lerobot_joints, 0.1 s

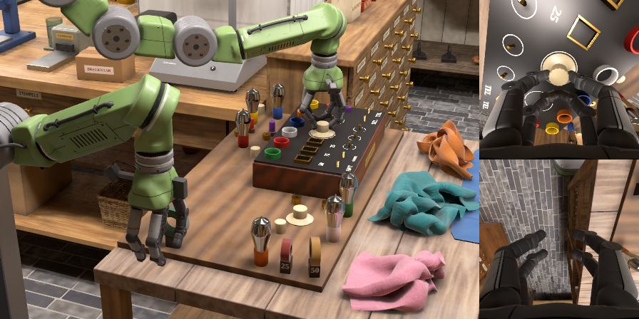R joints -2 -15 85 44 116 153 28, 503 -179 152, 0 0 -100, 0 100 0, 40, tips 18 -28 146, 18 28 146, -18 28 146, -18 -28 146. L joints 34 41 27 33 40 -125 40, 564 541 110, -3 6 -100, -86 -51 -1, 22, tips 18 18 145, 18 -20 145, -18 -4 145, -18 4 145. Torso joints 759. Base. Camera 1036 -1121 821, -34 84 -43, 93 38 0
{"right_j1.pos": -2.3, "right_j2.pos": -14.7, "right_j3.pos": 85.0, "right_j4.pos": 44.5, "right_j5.pos": 115.5, "right_j6.pos": 153.1, "right_j7.pos": 27.8, "right_grip.pos": 31, "right_thumb_x.pos": 18.4, "right_thumb_y.pos": -27.8, "right_thumb_z.pos": 146.2, "right_index_x.pos": 18.4, "right_index_y.pos": 27.9, "right_index_z.pos": 146.5, "right_middle_x.pos": -18.4, "right_middle_y.pos": 28.2, "right_middle_z.pos": 146.3, "right_ring_x.pos": -18.4, "right_ring_y.pos": -28.2, "right_ring_z.pos": 146.4, "left_j1.pos": 33.7, "left_j2.pos": 41.1, "left_j3.pos": 27.0, "left_j4.pos": 33.4, "left_j5.pos": 40.0, "left_j6.pos": -125.3, "left_j7.pos": 40.1, "left_grip.pos": 17, "left_thumb_x.pos": 18.2, "left_thumb_y.pos": 18.1, "left_thumb_z.pos": 144.9, "left_index_x.pos": 18.4, "left_index_y.pos": -19.6, "left_index_z.pos": 145.4, "left_middle_x.pos": -18.4, "left_middle_y.pos": -4.4, "left_middle_z.pos": 145.5, "left_ring_x.pos": -18.4, "left_ring_y.pos": 4.4, "left_ring_z.pos": 145.5, "t1.pos": 758.7, "forward.pos": 0.0, "left.pos": 0.0, "turn_left.pos": 0.0}

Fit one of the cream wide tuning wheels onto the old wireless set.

{"right_j1.pos": -2.2, "right_j2.pos": -14.8, "right_j3.pos": 85.0, "right_j4.pos": 44.6, "right_j5.pos": 115.6, "right_j6.pos": 153.1, "right_j7.pos": 27.9, "right_grip.pos": 32, "right_thumb_x.pos": 18.4, "right_thumb_y.pos": -28.1, "right_thumb_z.pos": 146.3, "right_index_x.pos": 18.4, "right_index_y.pos": 28.2, "right_index_z.pos": 146.5, "right_middle_x.pos": -18.4, "right_middle_y.pos": 28.5, "right_middle_z.pos": 146.5, "right_ring_x.pos": -18.4, "right_ring_y.pos": -28.5, "right_ring_z.pos": 146.5, "left_j1.pos": 33.8, "left_j2.pos": 41.0, "left_j3.pos": 27.4, "left_j4.pos": 33.4, "left_j5.pos": 40.5, "left_j6.pos": -125.8, "left_j7.pos": 40.4, "left_grip.pos": 12, "left_thumb_x.pos": 18.2, "left_thumb_y.pos": 18.2, "left_thumb_z.pos": 144.9, "left_index_x.pos": 18.4, "left_index_y.pos": -19.7, "left_index_z.pos": 145.5, "left_middle_x.pos": -18.4, "left_middle_y.pos": -4.4, "left_middle_z.pos": 145.5, "left_ring_x.pos": -18.4, "left_ring_y.pos": 4.4, "left_ring_z.pos": 145.5, "t1.pos": 759.1, "forward.pos": -0.1, "left.pos": -0.1, "turn_left.pos": 0.0}
